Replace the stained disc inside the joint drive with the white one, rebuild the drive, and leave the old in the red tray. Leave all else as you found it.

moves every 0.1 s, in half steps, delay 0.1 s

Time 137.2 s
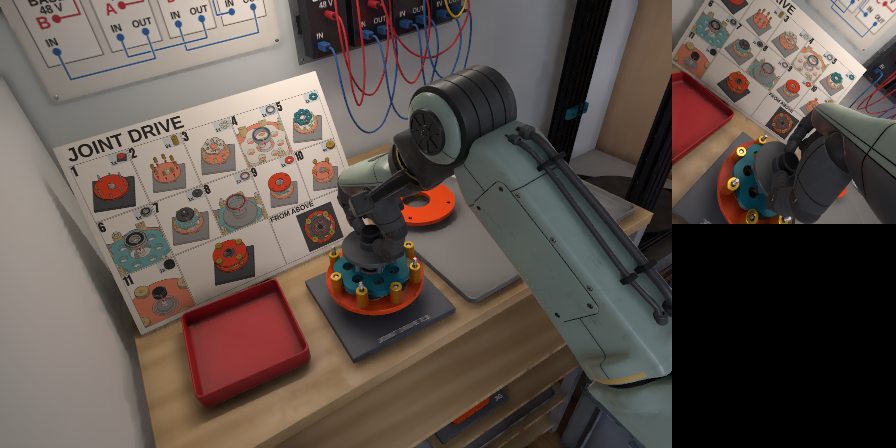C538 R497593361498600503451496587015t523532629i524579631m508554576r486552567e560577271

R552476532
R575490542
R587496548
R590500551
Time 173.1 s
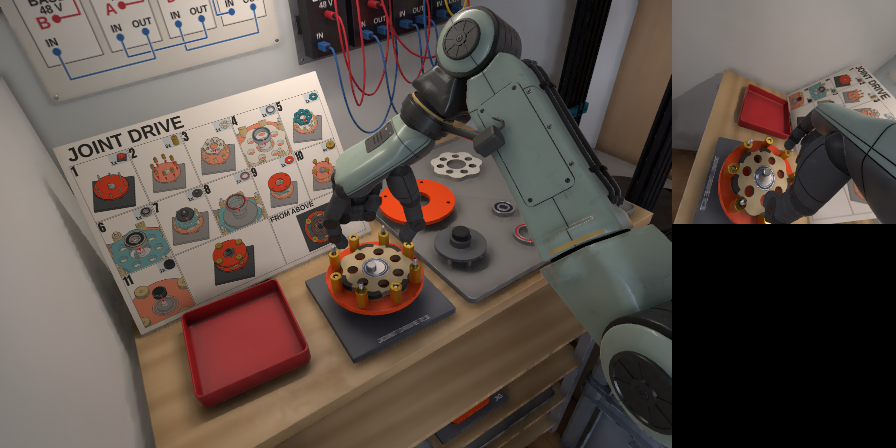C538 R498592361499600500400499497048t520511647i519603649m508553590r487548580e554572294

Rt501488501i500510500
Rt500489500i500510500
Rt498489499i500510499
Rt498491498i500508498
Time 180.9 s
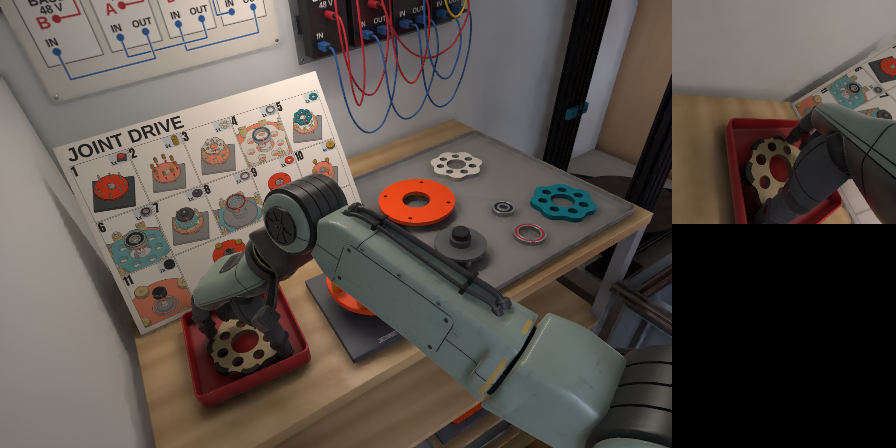C538 R449618342498600501405498532072t519493649i519614650m508554575r487551567e545574281

Rt500494499i500508499m500499504r500499504
Rt500492498i500509498m500498508r500499506
Rt501493498m500498509r500499506
Rm500500507r500499506
Rt501498499m500501506r500499506
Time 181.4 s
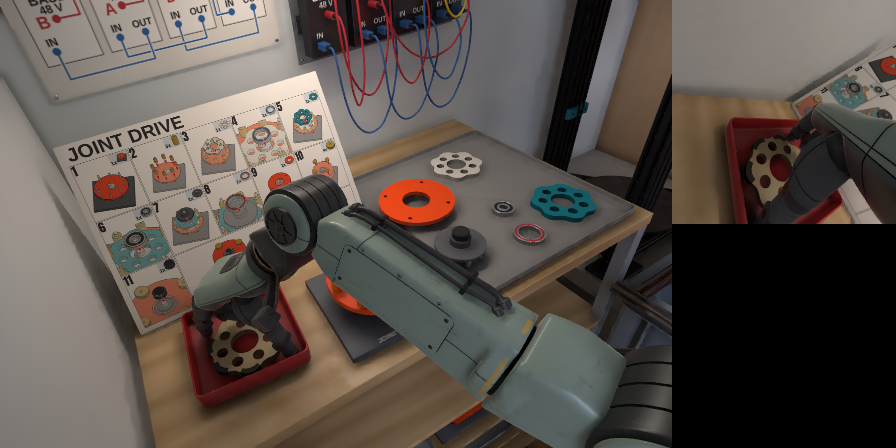C538 R449619342498600501405498532083t519486647i519624648m508552583r487550573e545574281

Rt500501500r500499505
Rt499502501r500499503
Rm500500501
Rt500502501
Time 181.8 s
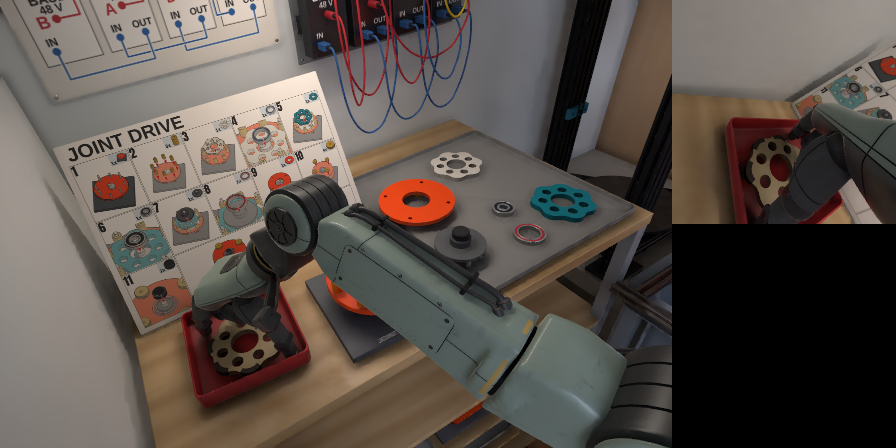C538 R449619342498600501405498532085t520485647i519625648m508553589r487549579e545574281

hold
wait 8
Rt500501500
hold
hold
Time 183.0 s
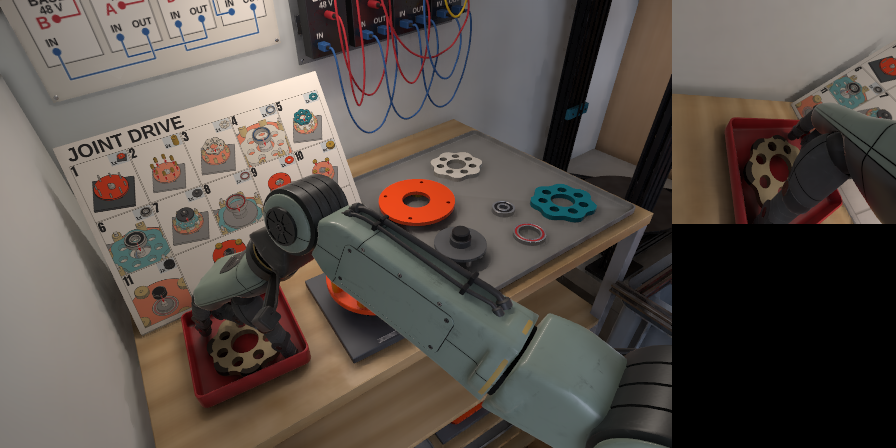C538 R449619342498600501405498532083t520487648i519625648m508553589r487548580e545574281

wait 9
Rt500500499
hold
Rt500501500
Rt500500501
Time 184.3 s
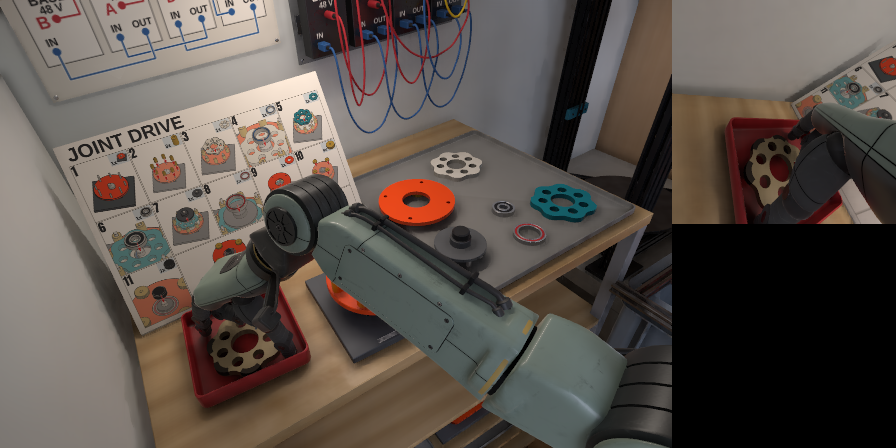C538 R449619342498600501405498532082t520488647i519625648m508553589r487548580e545574281

Rt500499501
hold
hold
hold
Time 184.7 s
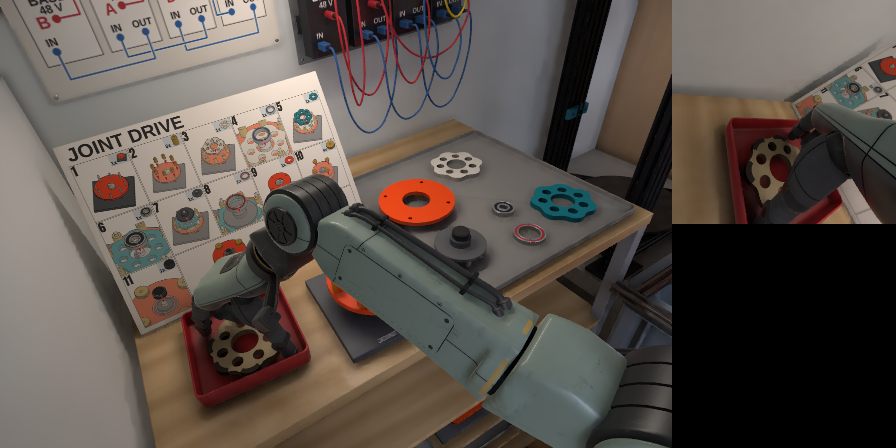C538 R449619342498600501405498532083t519487647i519625648m508553589r487548580e545574281

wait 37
Rt500501499
hold
Rt500501500
Rt500500501
hold
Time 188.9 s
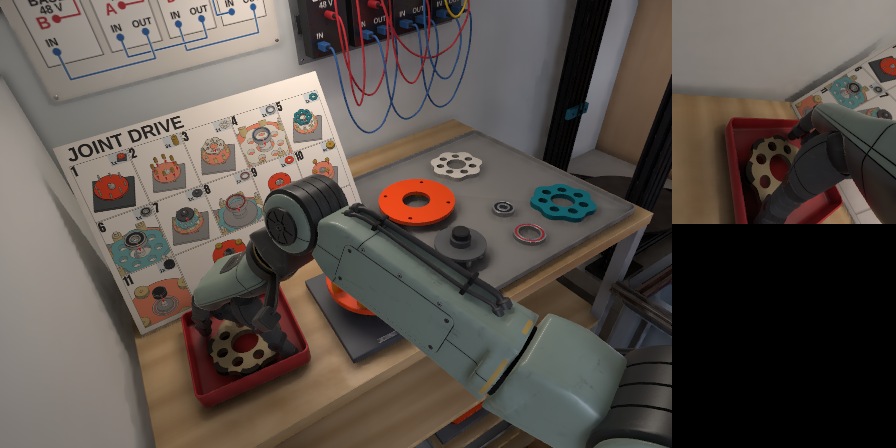C538 R449619342498600501405498532082t520487647i519625648m508553589r487548580e545574281

hold
hold
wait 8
Rt500501500
hold
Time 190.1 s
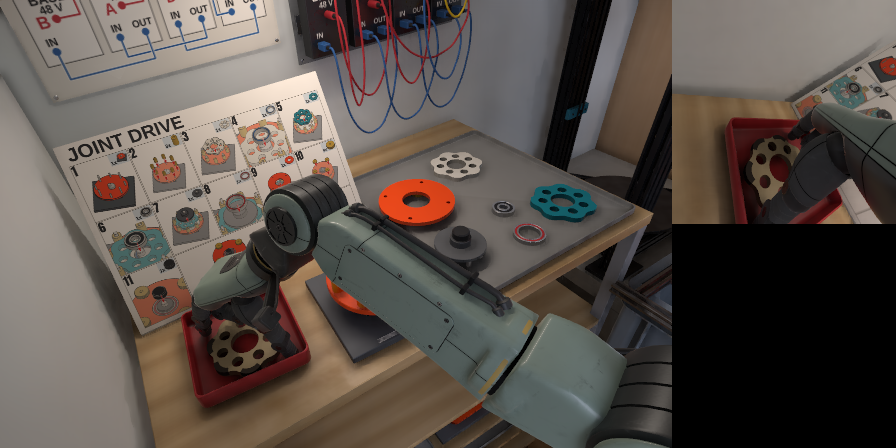C538 R449619342498600501405498532083t519487647i519625648m508553589r487548580e545574281

hold
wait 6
Rt500500499
Rt500499499
Rt500499500
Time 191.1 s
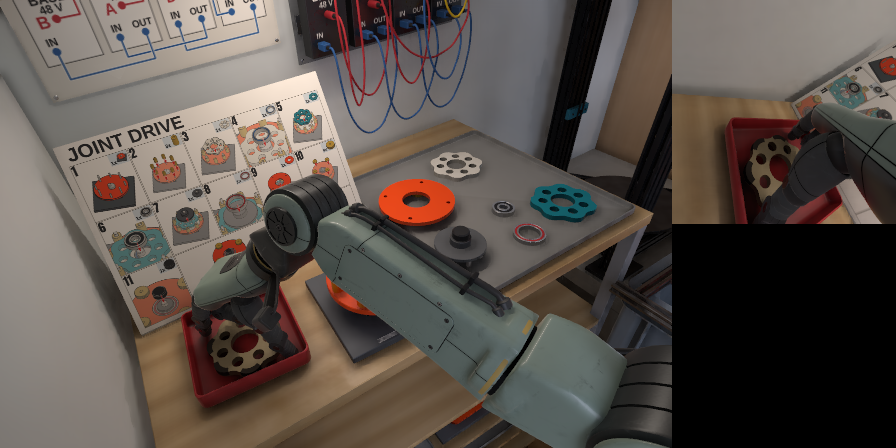C538 R449619342498600501405498532083t520487647i519625648m508553589r487548580e545574281

Rt500500501
hold
hold
hold
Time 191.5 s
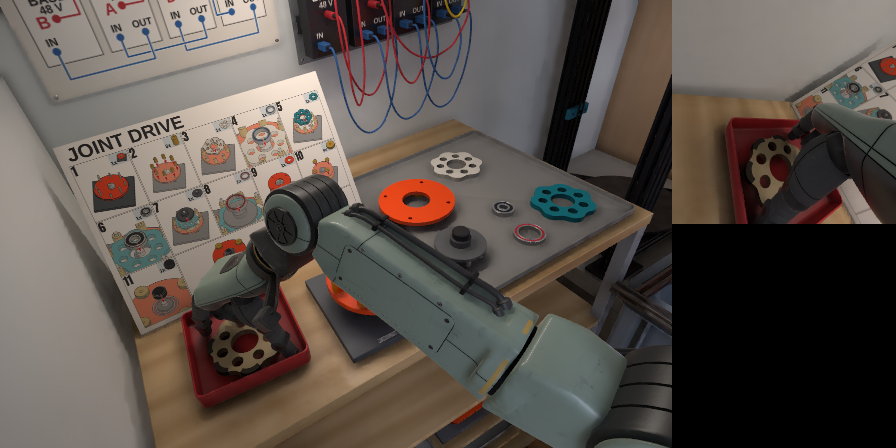C538 R449619342498600501405498532083t519486647i519625648m508553589r487548580e545574281

hold
hold
Rt500501500
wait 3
R500494500
R500486500
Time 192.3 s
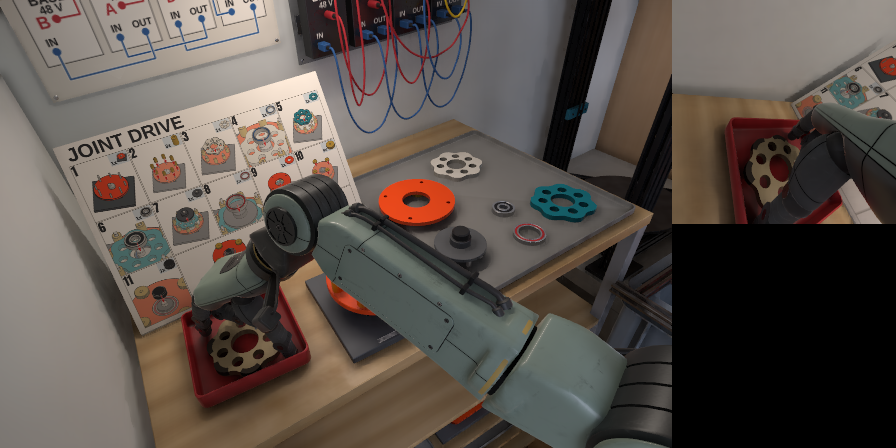C538 R449619342498600501405498532083t519487647i519625648m508553589r487548580e545574281

R500478500
R500470500
R500464500
R504458501500502500500
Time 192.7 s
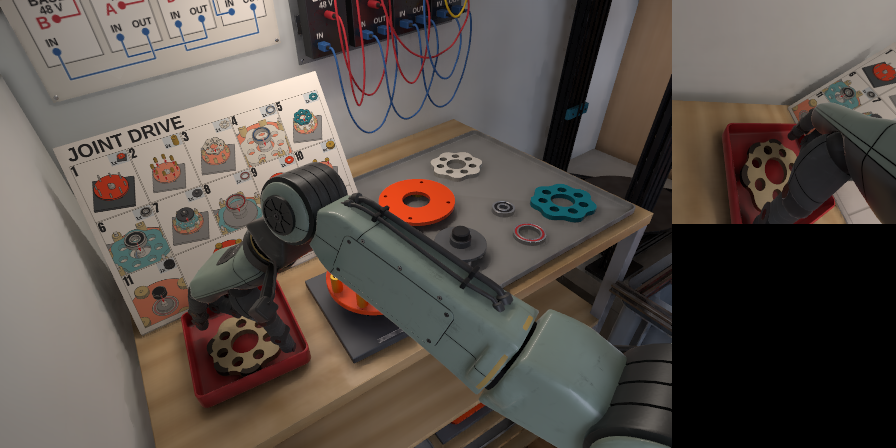C538 R449614342498600501405498532083t519487647i519625648m508553589r487548580e544574282

R516446508500508500500
R533436515500516500500
R552432526498522499500
R568434535499526497500
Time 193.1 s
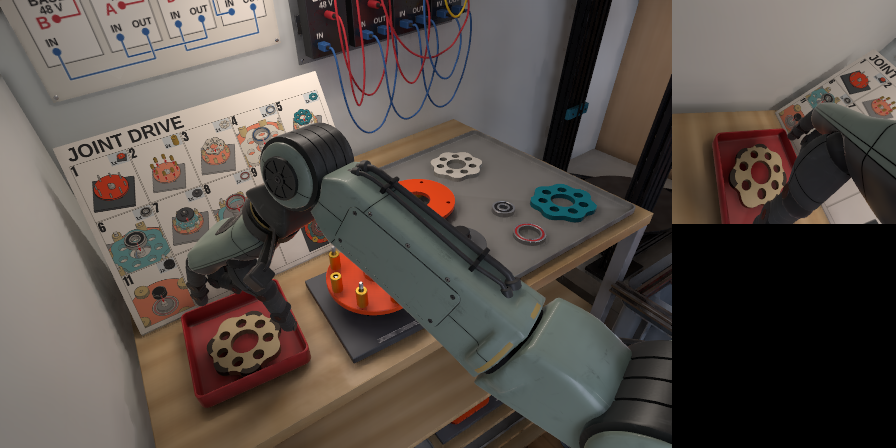C538 R452602344498600501408497538083t519487647i519625648m508553589r487548580e544574282

R582450546501528498500
R587470554501528498500
R590488558499528497500
R592498560499526497500
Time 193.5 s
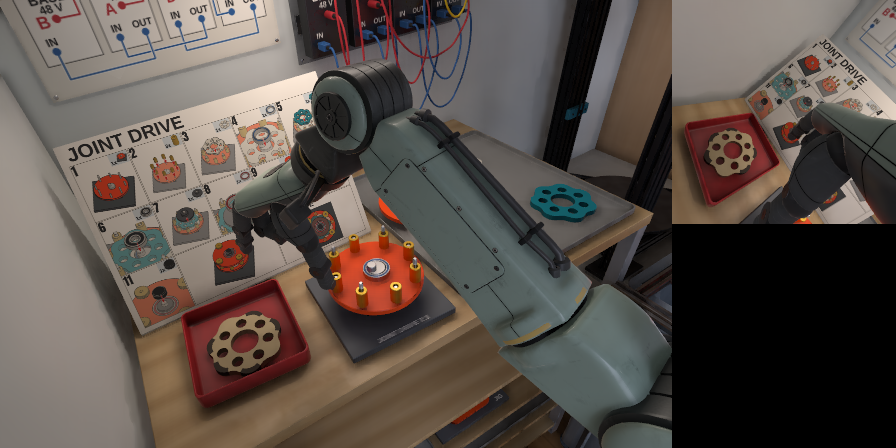C538 R469591354498600502417497556083t519487647i519625648m508553589r487548580e548574282

R593502563501526498500
R593502563501528498500
R590502564501528498500
R587504569501526498500
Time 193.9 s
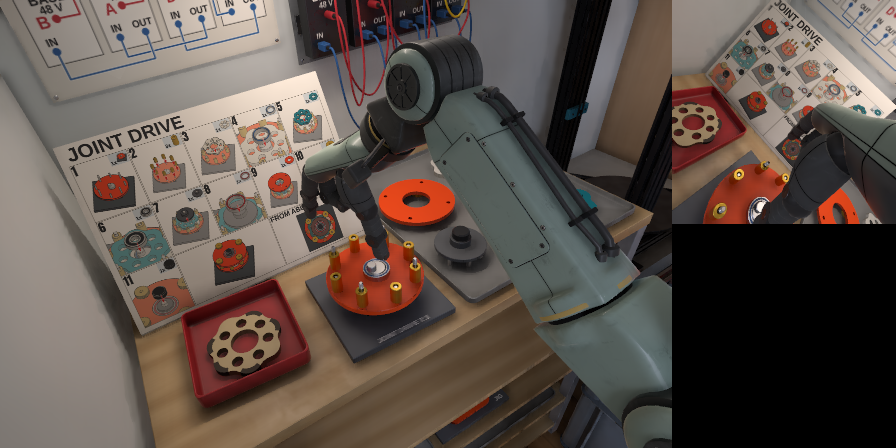C538 R490591367498600501431498572083t519487647i519625648m508553589r487548580e553575282

R582508576501526498500
R576510582501528498500
R568512588501528498500
R563514590501528498500
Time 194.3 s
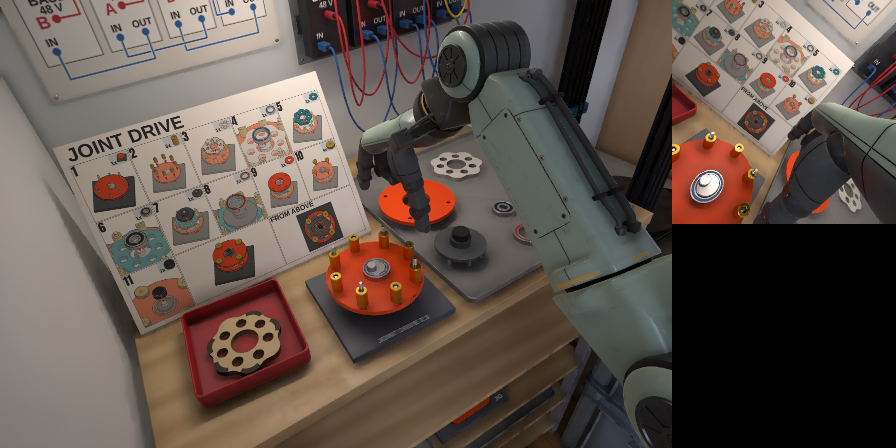C538 R508592383498600501447498585083t519487647i519625648m508553589r487548580e555574288

R557516593503528499500
R554516596503526499500
R552516597503526499500
R552516597503528499500
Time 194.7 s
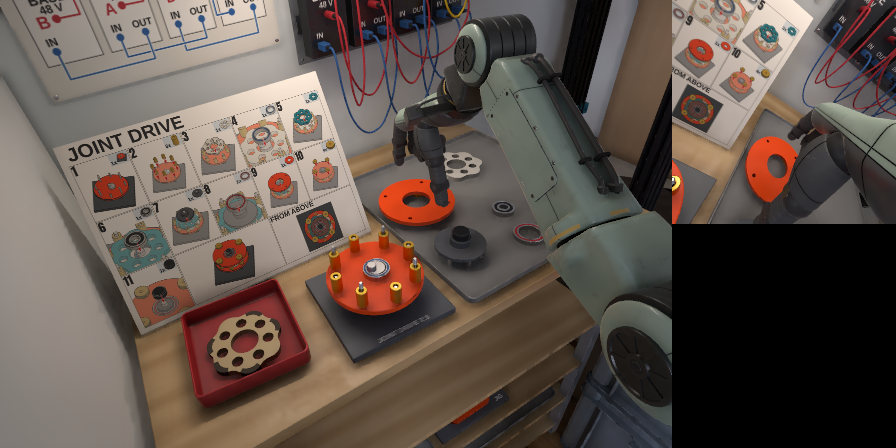C538 R520595403499600501465499594083t519487647i519625648m508553589r487548580e555571299

R552518596503528499500
R554518596503526499500
R552520596503526499500
R552522596503528499500
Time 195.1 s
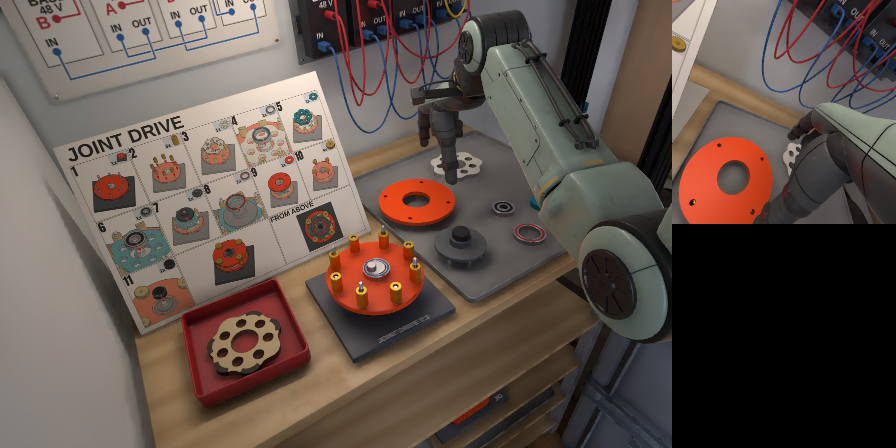C538 R532599425499600501484499599083t519487647i519625648m508553589r487548580e555565313

R549524592503526499500
R547524585503524499500
R534530562503522499500
R521540537504518499500
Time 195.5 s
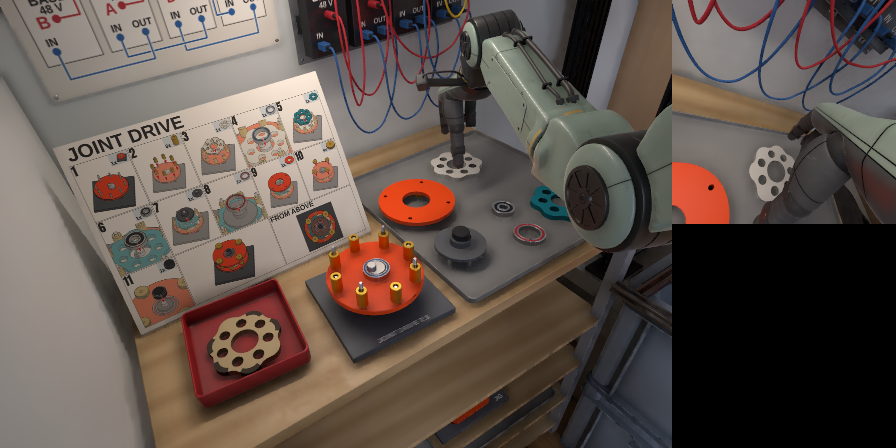C538 R543604445500600500504500600083t519487647i519625648m508553589r487548580e556555329

R509532516504512499500
hold
R498502499
R498502499501500498500
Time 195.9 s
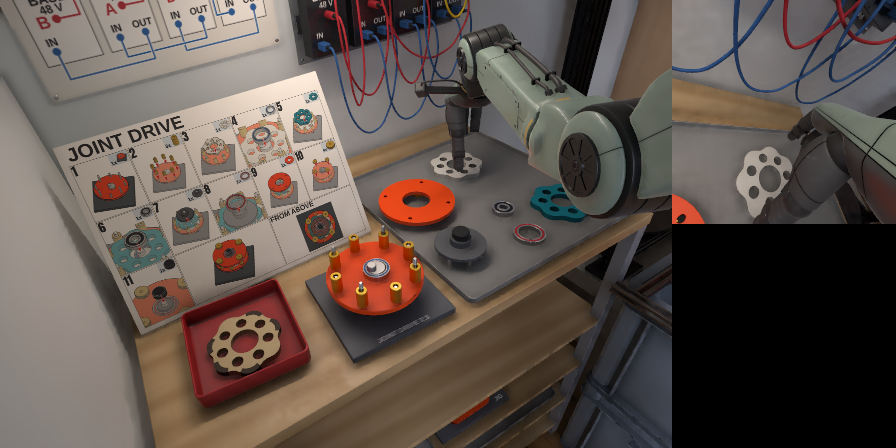C538 R546610450500600502513498599083t519487647i519625648m508553589r487548580e556551333

hold
R500500500
hold
hold
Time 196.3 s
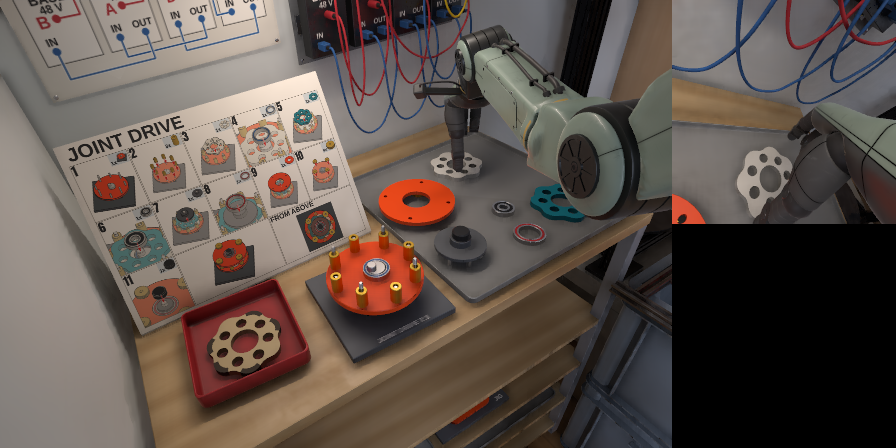C538 R546610450501600502513498599083t519487647i519625648m508553589r487548580e556551332

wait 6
R500496500
R500490500
R500488500
R500490500500498500500
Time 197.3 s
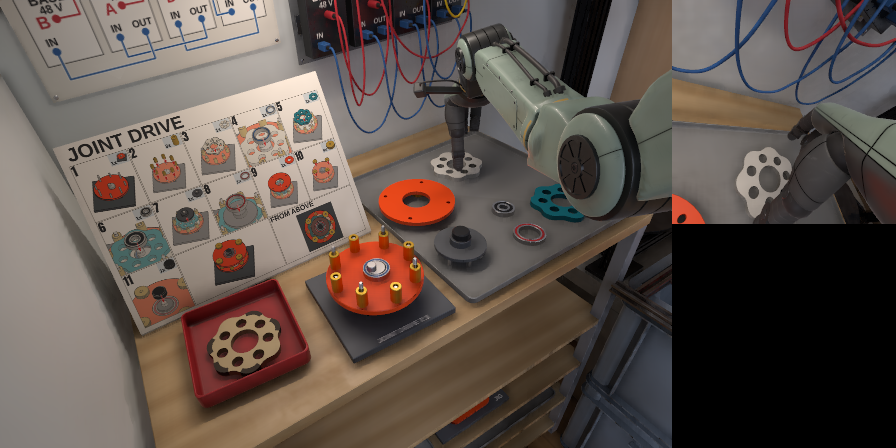C538 R546609450501600502513498599083t519487647i519625648m508553589r487548580e556552332

R500494500500488500500
R502500501500476500500
R503502499500468500500
R503502499500466500500
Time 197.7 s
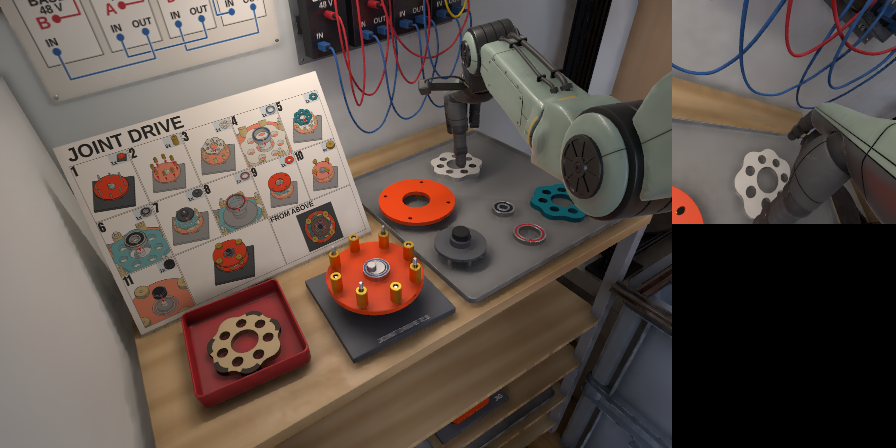C538 R546608450501600502504498600083t519487647i519625648m508553589r487548580e557552332

R503504499499464502500
R501504496499464502500
R501504496499464502500
R501502498499464502500
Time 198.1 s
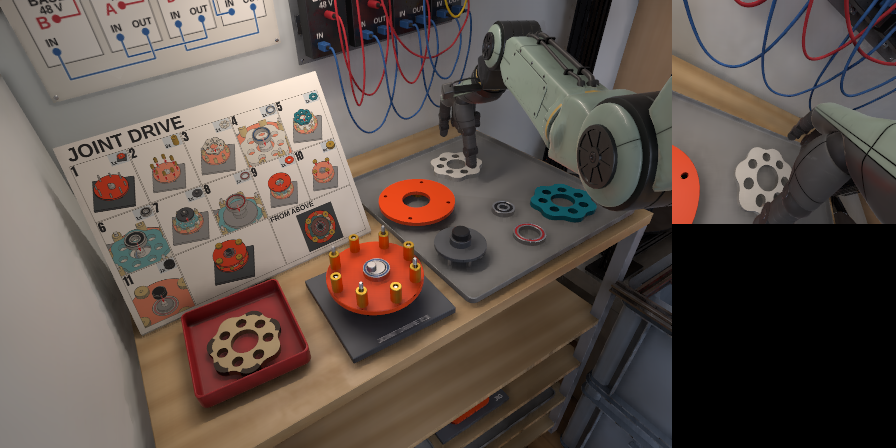C538 R546609449500600502477498597083t519487647i519625648m508553589r487548580e561551334

R503502499500462500500
R503504499500464500500
R501502498499464502500
R501502498499466502500
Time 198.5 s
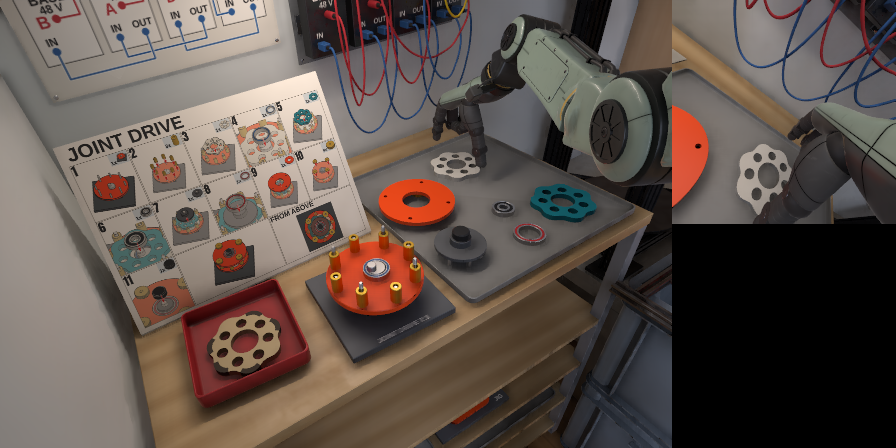C538 R546610449500600502450498587083t519487647i519625648m508553589r487548580e564546338

R503502499499472502500
R503502499500478500500
R501500498500488500500
hold
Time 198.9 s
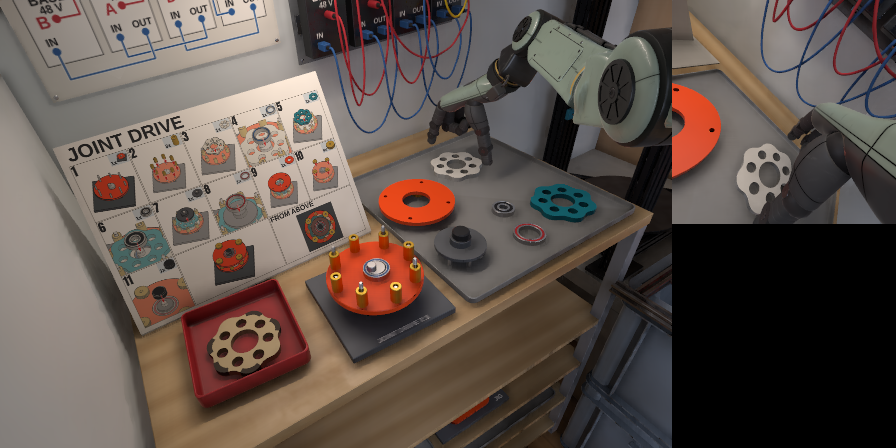C538 R547610449499600502432498573083t519487647i519625648m508553589r487548580e567540344

hold
hold
hold
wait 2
R500516500
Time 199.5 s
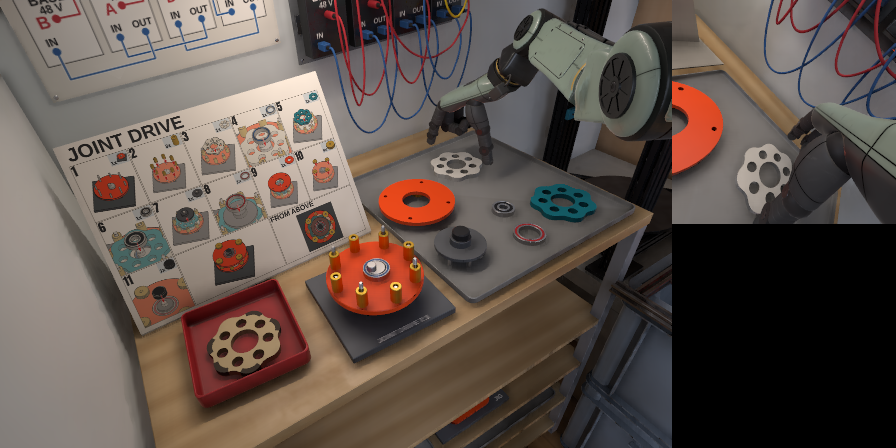C538 R547610448499600501431498573083t519487647i519625648m508553589r487548580e567540344

R500530500
R500534500
R500530500
R500522500
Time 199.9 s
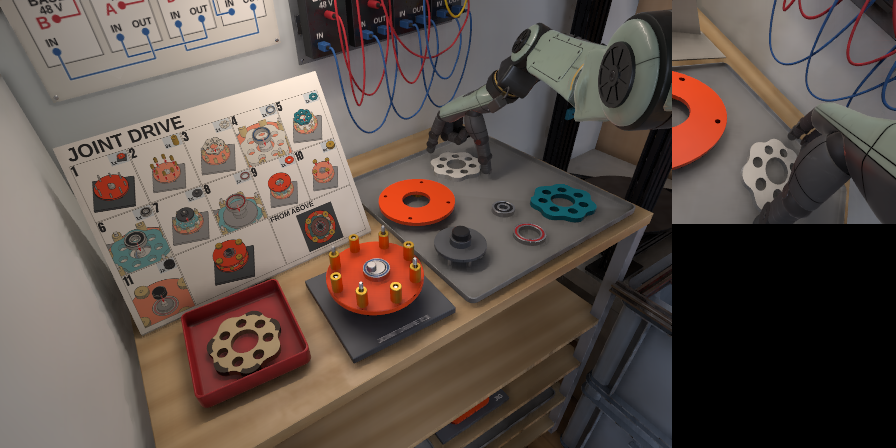C538 R547616448499600501431498573083t519487647i519625648m508553589r487548580e567538346

R500512500
R500504500
hold
Rt500507502i500492502
Rt500510502i500489502
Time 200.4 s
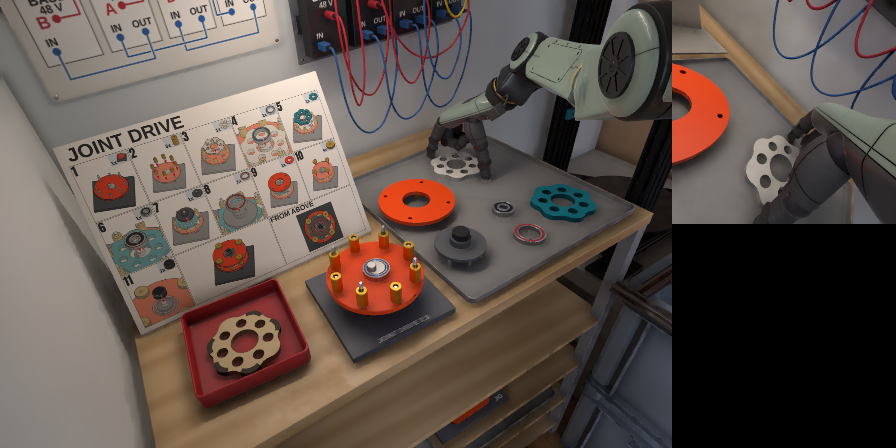C538 R547619448499600501431498573083t519487647i519625648m508553589r487548580e567536347

Rt500509501
Ri500495500
Rt500503500i500501500
Rt500505502i500496501r500500499
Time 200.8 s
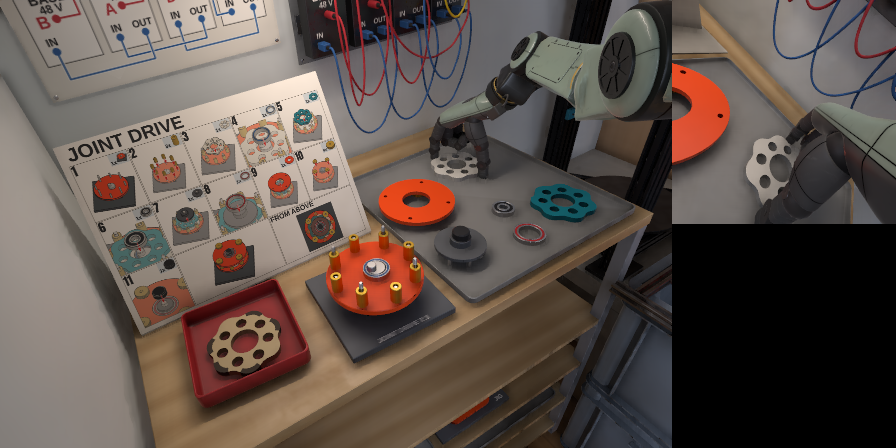C538 R547619448499600501431498573071t519494648i519615650m508553589r487548580e567536347

Rt500511502i500491501m500500496r500500497
Rt501515502i501486501r500500496
R500502500m500500496r500500496
Rt501515502m500500496r500500497
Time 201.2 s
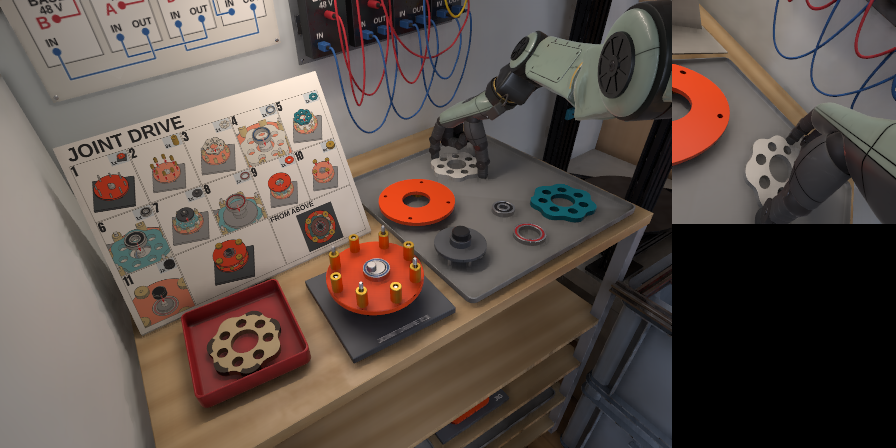C538 R547618448499600501431499573069t519495649i519612650m508553586r487548577e567536347

Rm500500496r500500497
Rm500500496r500500497
Rm500500496r500501497
R500500500m500500496r500501497
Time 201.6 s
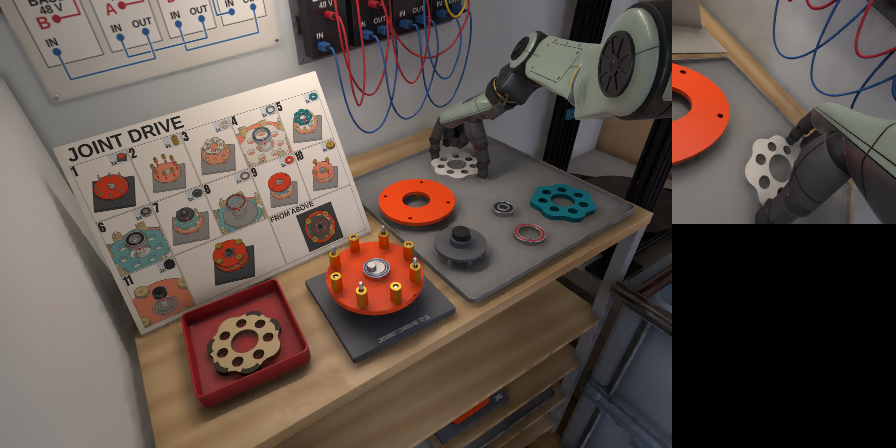C538 R547618448499600501431499573069t519495649i520612650m508553581r487548573e567536347

R499492502
R499482502m500501497r500501497
R500468500
R499458496
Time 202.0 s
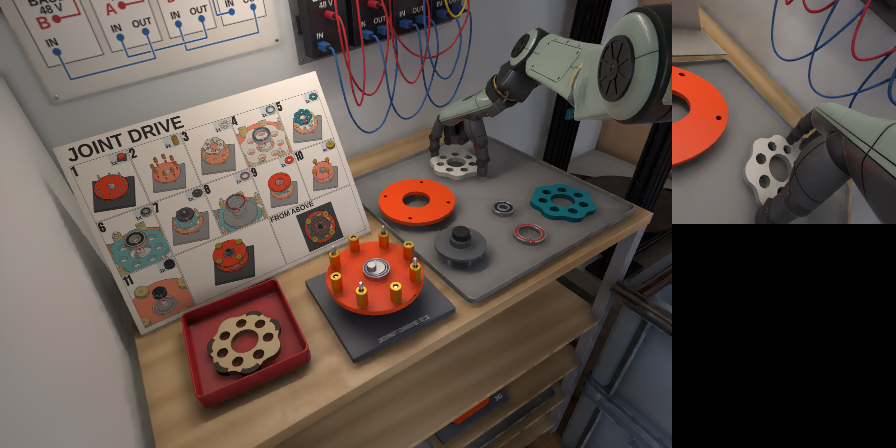C538 R547617449499600501431498573068t520496649i520613650m508553577r487550569e567537346

R490450480500492500500i500487502r500502499
R479450461500484500500
R468462443500480500500
R460472430497478501500
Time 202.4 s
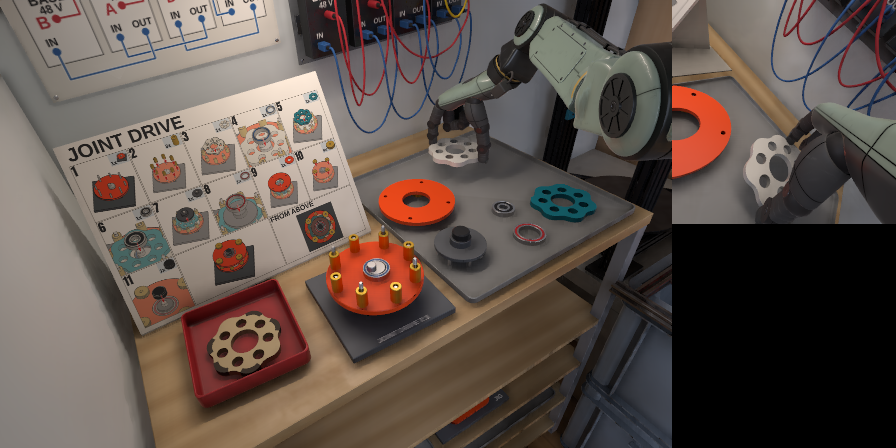C538 R545606444499600502427498569068t520496649i519613650m508554576r487552567e567544340

R455476422497478501500
R452476416498476499500
R451476414498476499500
R449474413497476501500
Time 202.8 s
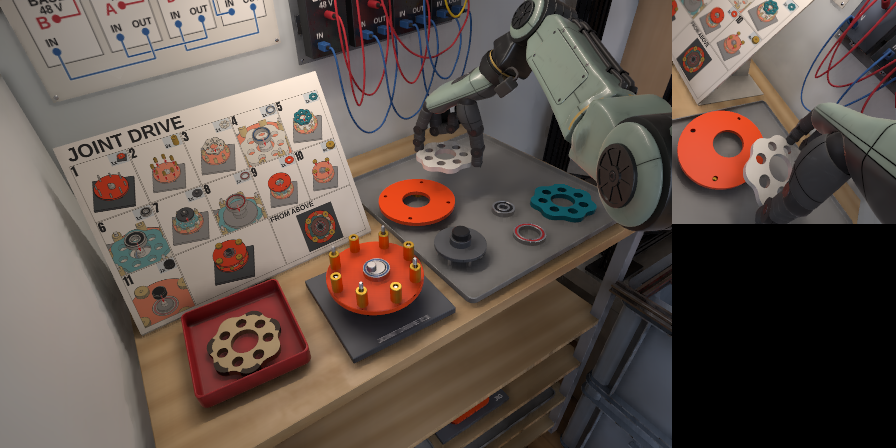C538 R535600427499600502417498556068t520496649i519613650m508554576r487552567e563555328

R449474411496474501500
R451474412496474501500
R449476413497476501500
R449480413497476501500
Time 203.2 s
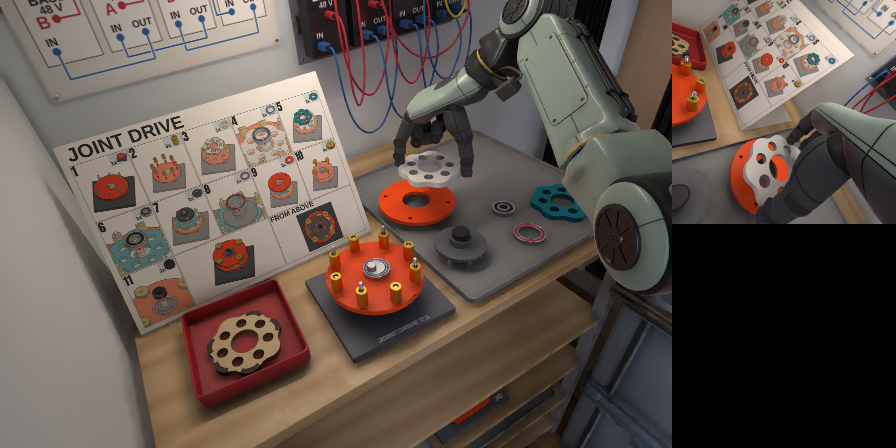C538 R525594408499600502408498539068t520496649i519613650m508554576r487552567e560562318

R449486411497474501500
R449492411497474501500
R449498411496476499500
R448502409496476499500
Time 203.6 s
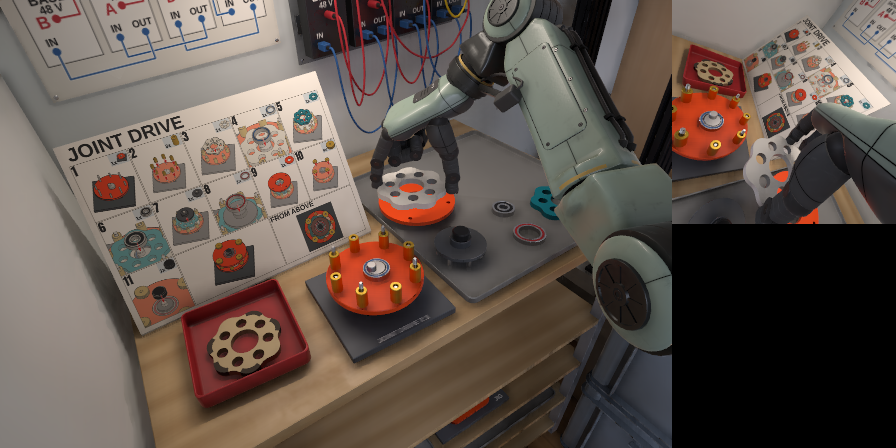C538 R514591389498600502402498522068t520496649i519613650m508554576r487552567e557568308

R448506409497476501500t499513501i501486501
R448506411497476501500
R456504424497478501500
R468502445497484501500
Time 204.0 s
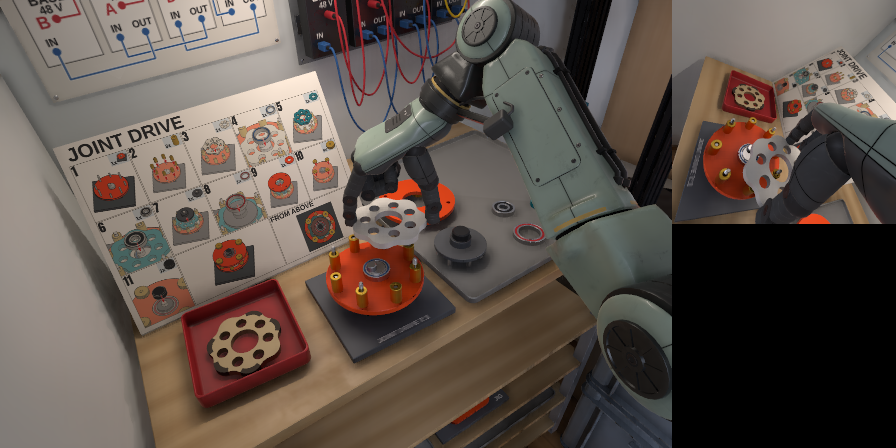C538 R503591369499600501400499505069t519496649i519612650m508554576r487552567e554571297

R481502468497490501500
R492502487
hold
hold
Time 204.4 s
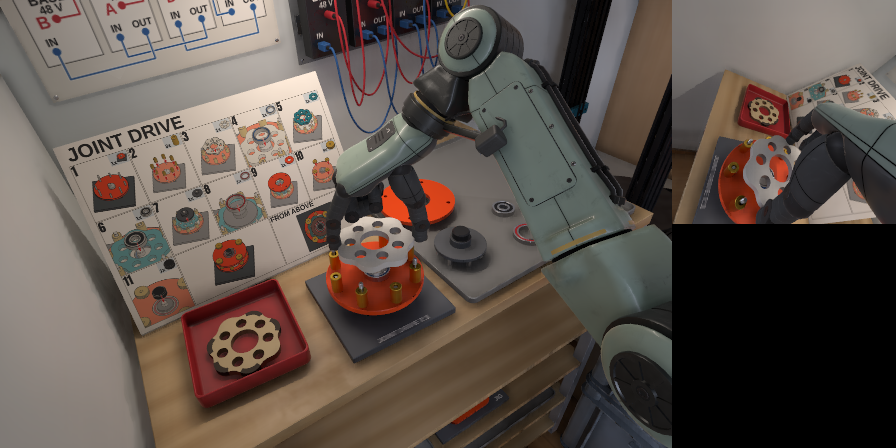C538 R498592361498600500400498497069t519495649i519612650m508554576r487552567e554572293

Rt501514502i501488501
R499502502
R499508502
R500510500500502500500
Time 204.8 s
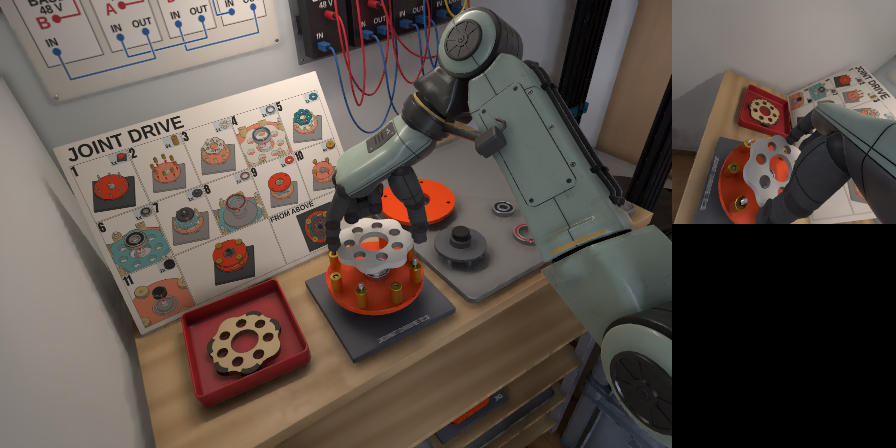C538 R498592361498600500400498497069t519496649i520613650m508554576r487552567e554572294

R500510500
R498510499500502500500
R498512499
R500512500
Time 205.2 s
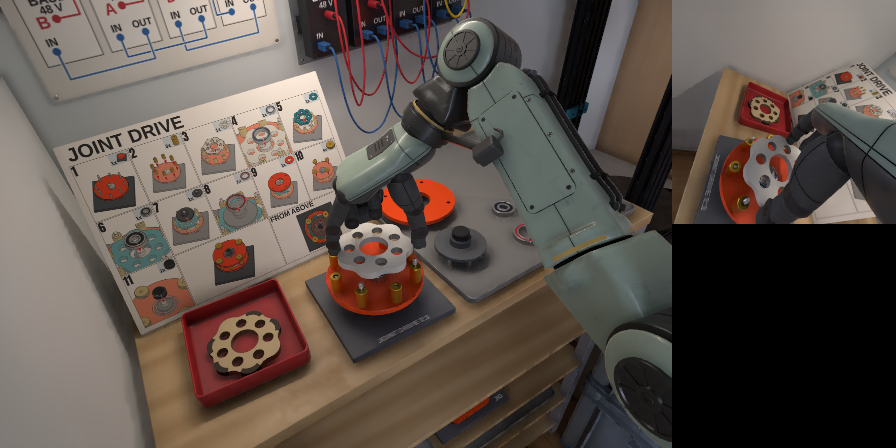C538 R498595361498600500400498498069t519496649i520613650m508554576r487552567e554573293

R500510500
R500510500
R500512500
R500512500
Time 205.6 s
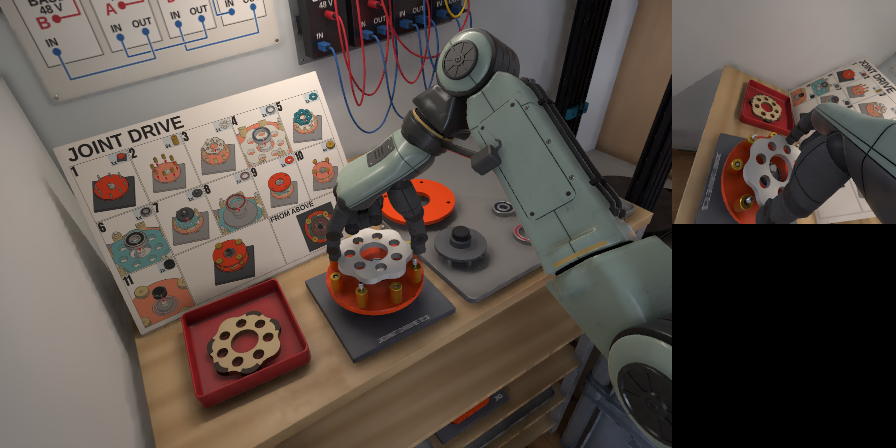C538 R498597361498600499400498498069t519496649i520613650m508554576r487552567e554573292

R500510500
R500510500
R500512500t502514502i500487501
R500512500
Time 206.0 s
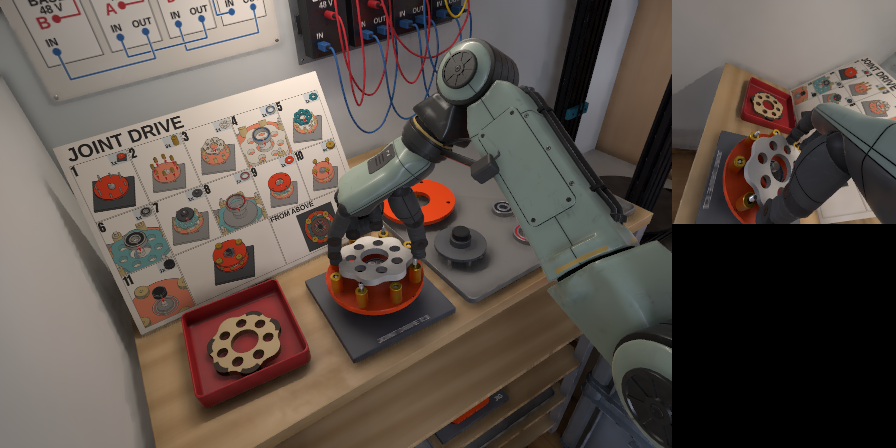C538 R498600361498600500400498498069t519496649i520613650m508554576r487552567e555573291

R501512498
R501512498
R500510500
R500510500
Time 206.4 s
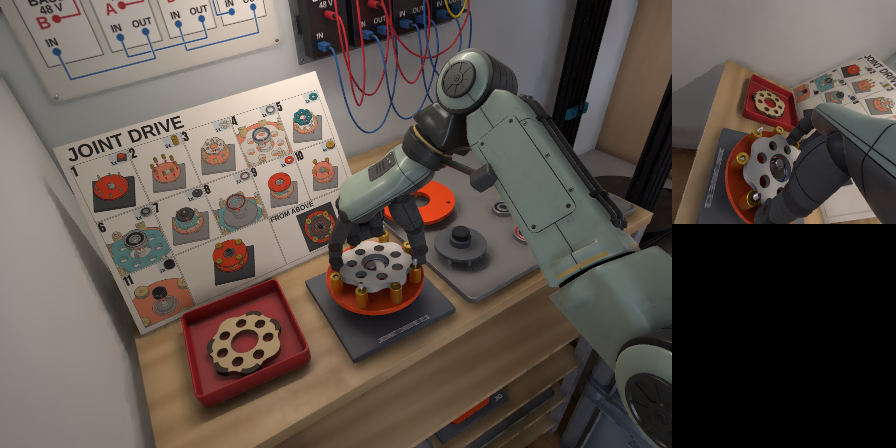C538 R498603361498600500400498498069t520495649i519612650m508554576r487552567e555574290

R500512500
R500512500
R500508500
hold
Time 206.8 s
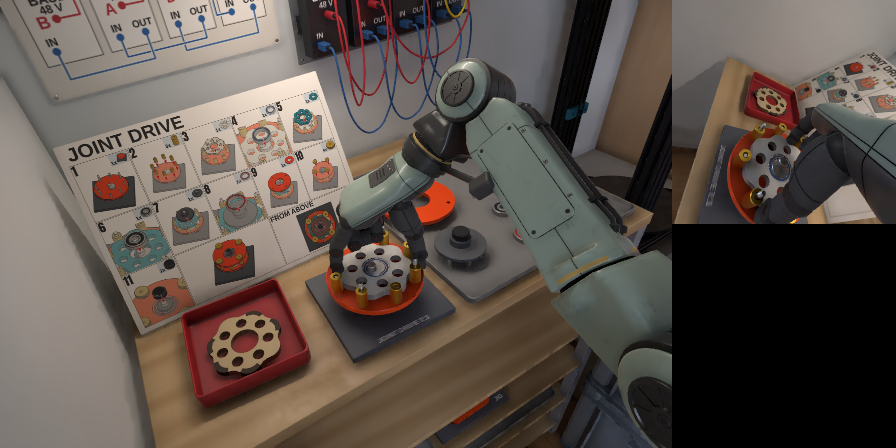C538 R498605361498600500400498498069t520495649i519612650m508554576r487552567e555574289

Rt500514502
hold
Rt499513502i501488502
Rt500506501i501494501
Rt501500500i500499500
Rt500499500i499500500
Rt500499500i499500500
Rt500499500i500501500
Rt500499500i500501500
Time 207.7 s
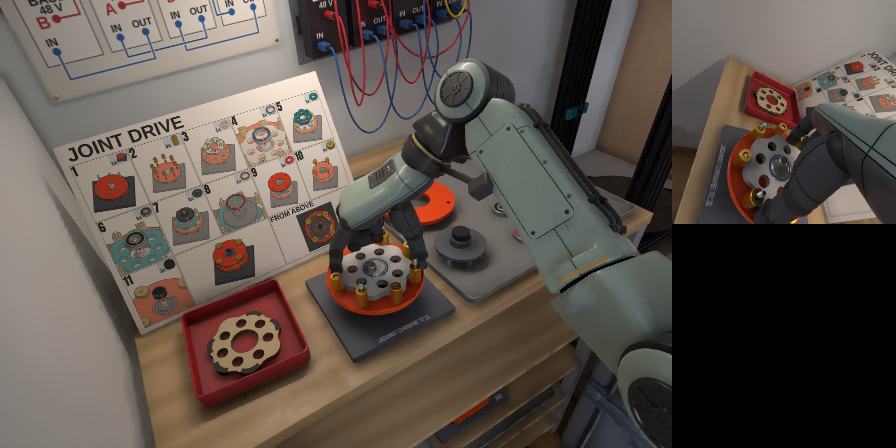C538 R498605361498600500400498498072t520493649i519615650m508554576r487552567e555574289

Rt500495499i500506500m500500501r500499501
Rt500492498i501510498m500499506r500498506
Rt500492498m500499507r500497508
Rm500500507r500497508
Rt500499500m500500507r500499506
